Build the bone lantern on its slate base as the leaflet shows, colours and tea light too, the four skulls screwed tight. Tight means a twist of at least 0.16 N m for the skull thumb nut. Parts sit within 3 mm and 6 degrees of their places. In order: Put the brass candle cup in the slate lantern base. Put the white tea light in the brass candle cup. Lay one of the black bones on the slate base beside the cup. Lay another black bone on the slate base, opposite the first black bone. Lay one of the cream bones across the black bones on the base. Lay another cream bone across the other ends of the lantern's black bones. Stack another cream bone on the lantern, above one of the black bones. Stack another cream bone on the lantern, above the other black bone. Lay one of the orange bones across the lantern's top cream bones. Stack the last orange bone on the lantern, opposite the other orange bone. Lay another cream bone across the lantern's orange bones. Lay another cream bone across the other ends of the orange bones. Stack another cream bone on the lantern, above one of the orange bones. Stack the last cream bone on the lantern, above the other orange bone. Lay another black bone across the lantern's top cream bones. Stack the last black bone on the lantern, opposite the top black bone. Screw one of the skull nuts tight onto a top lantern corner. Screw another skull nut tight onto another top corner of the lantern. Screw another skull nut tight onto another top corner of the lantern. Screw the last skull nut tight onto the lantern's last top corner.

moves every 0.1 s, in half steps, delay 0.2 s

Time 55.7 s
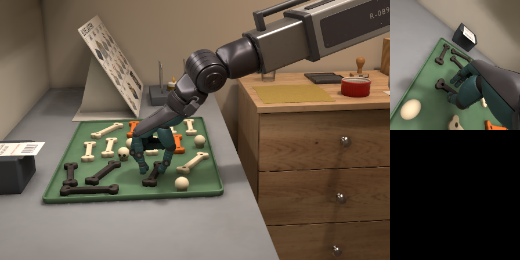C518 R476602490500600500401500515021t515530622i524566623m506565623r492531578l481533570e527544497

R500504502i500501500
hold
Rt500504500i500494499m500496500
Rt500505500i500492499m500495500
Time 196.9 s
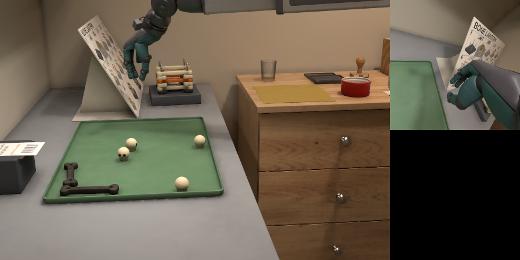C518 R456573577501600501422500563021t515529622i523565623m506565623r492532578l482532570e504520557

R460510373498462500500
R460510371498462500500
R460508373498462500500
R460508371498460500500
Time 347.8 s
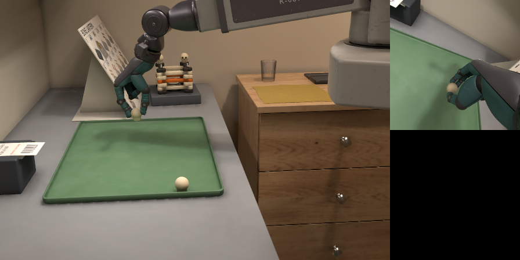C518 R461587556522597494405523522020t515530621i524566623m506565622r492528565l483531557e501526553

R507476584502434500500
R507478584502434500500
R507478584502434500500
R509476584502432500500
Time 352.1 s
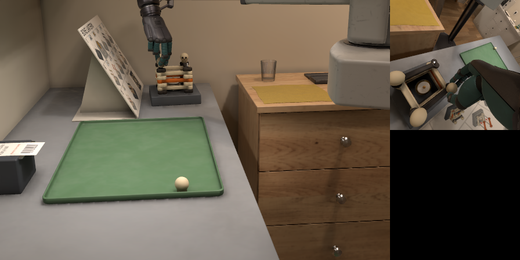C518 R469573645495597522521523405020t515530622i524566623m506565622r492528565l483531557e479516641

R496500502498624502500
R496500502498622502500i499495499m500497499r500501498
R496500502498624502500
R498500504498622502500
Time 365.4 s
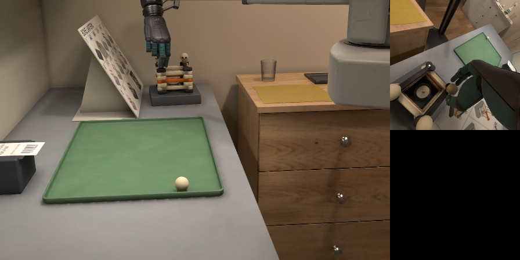C518 R470573645486597518556523420032t515524622i524570623m506571623r492531578l482532571e477516639

Rt500505500i500494500m500494500
R498500500t500502500i500494500m500494500
Rt500500499i500498500m500494500
R498500500500502500500t500504499i499497500m500498499
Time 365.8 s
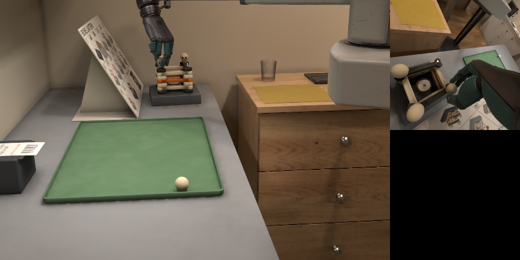C518 R470573644486597517560522423022t515528623i524565623m507565624r492531578l482532571e476516638

Rt500511497i499495499m499496498r500499497l501500498
Rt501517495i499492498m499494496r500499496l502499496
Rt501517495i499491498m499492497
R500500500500510500500i498490498m500492497r500499496l502499496
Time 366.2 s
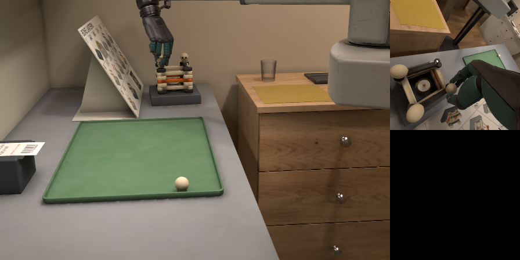C518 R470573644486597517559522423020t515529622i524565623m506564623r492531577l482532569e476516638

R498500500500550500500r500499496l501499496
R496500500500592500500i498490498r500499496l501499496
R496500500500614500500r500499496l501499496
R494500502498620500500r500499496l501500496
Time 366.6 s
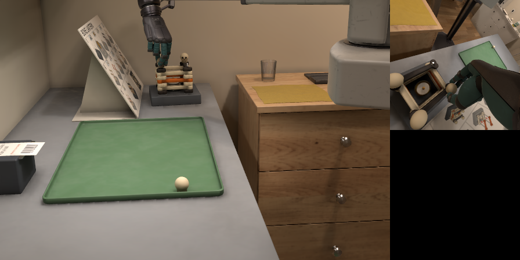C518 R469573644493597522530523407019t514529622i524564623m506563623r492530573l483530563e479516641

R494500502498622502500
R496500504498624502500t504516494r500499496
R496500504498622502500r500499496l500500498
R498500504500622502500
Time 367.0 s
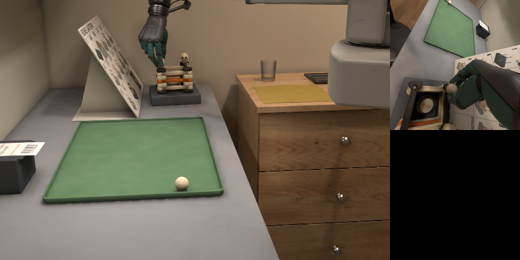C518 R469573645513597519446523419019t514529622i524563623m506563623r492528569l484530559e492516642

R500500504500622500500
R500500504500622500500m500494498r500500497l500501499
R502500504500622500500
R502500502502622500500
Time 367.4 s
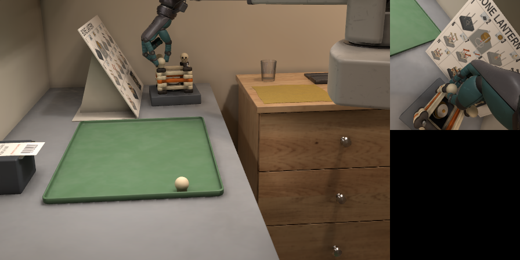C518 R469574645523597501403523491019t514529622i524563623m506563623r492528566l483530557e501516632

R504500502502624500500
R504500502502622500500
R504500500500620500500t506516495m500492497r500501498
R504500498500622498500
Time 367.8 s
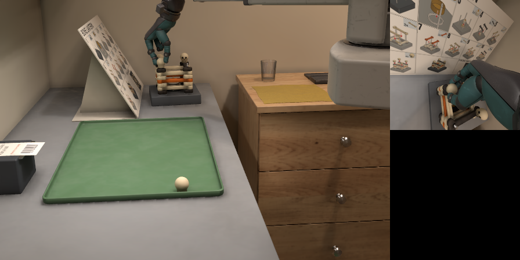C518 R469574646515597483432523570019t514529622i524564623m506564623r492528565l483531556e501516620

R504500498500622498500
R504502496500624498500
R502502496500624496500
R502500496498620496500
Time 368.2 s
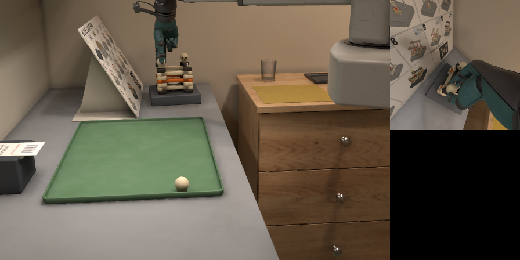C518 R470574645495597477513523596019t515530622i524564623m506563623r492529564l483531556e492516614

R500500494498622498500
R500502494498622498500
R498500494498622496500
R498500496496620498500
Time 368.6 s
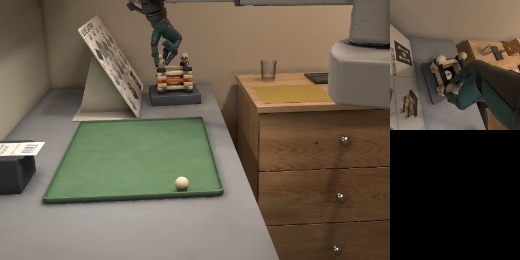C518 R470574645478597491588523540019t516530622i524564623m506563623r492529564l483531556e479516618

R496500496496620498500
R496500496496612498500
R496500498498574498500
hold
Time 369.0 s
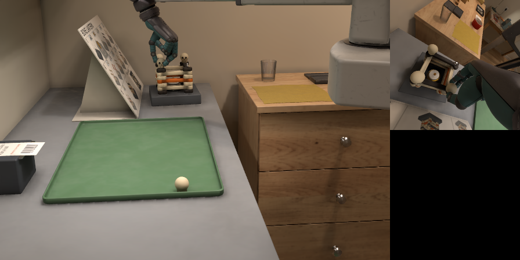C518 R470574644478597508592523468019t516529622i524565623m506563623r492529564l483531556e473516630

R498500502498504500500
hold
Rt501512496i499492498m500495498
Rt500504499i500497499m500498499
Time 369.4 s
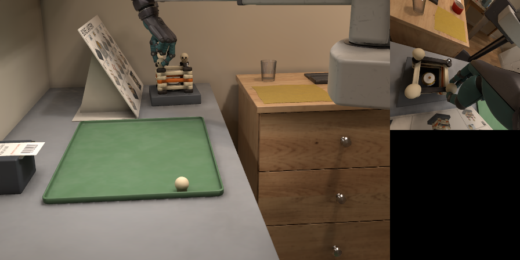C518 R470574644480597510587522457019t516529622i524565623m506563623r492529564l483531556e473517632

R500500502500498500500t500499500i499500500m500501500r499500500
Ri499500500r500500501
R500500502500490500500t500499500i499501500m500501500r501500500
R500502504500450500500t500499500i500501500m500501500r500500499
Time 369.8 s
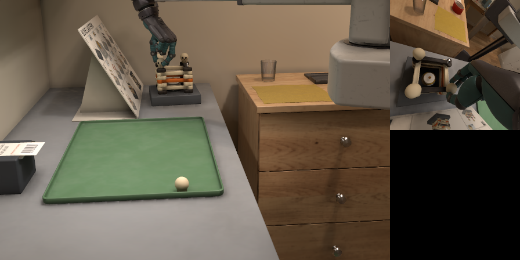C518 R470573645480597510588522458022t516528622i524566623m506564623r492529565l483531556e473516632

R500502504500406502500t501497500i500503500m500503500r500500499
R500500504502384500500t500494500i500507500m500507500r499500503l500499503
R498500504502378500500t499496500i500505500m500508500r499499505l500500505
R498500504502376500500t499498500i500503500m500504500r499501509l499501510
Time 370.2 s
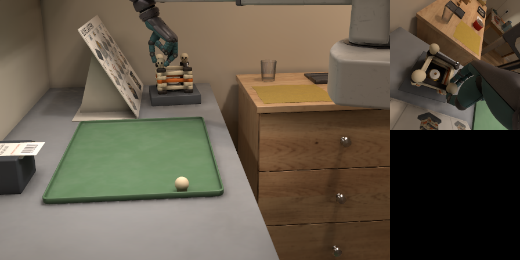C518 R470574645477597497597523511028t517525622i524570623m506568623r493528565l483531557e475516624

R498500504504376500500i500499500r499501506l500501509
R498498504504378502500r500501504l500500504
R496498502502376502500r500501503l500500504
R496500502502378502500r500501503l500501504
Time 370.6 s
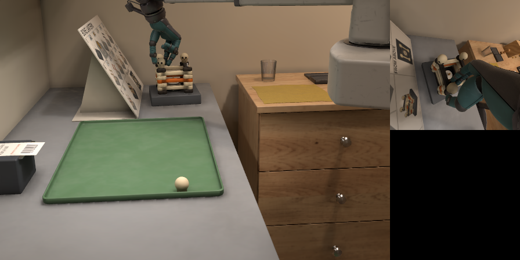C518 R470574645488597480551523583034t516523622i524572623m506572623r492529574l482531566e484516615

R496500502504376502500l500501502
R496500500502378502500r500501502l500501502
R496498500502378502500l500501502
R496498500502378502500
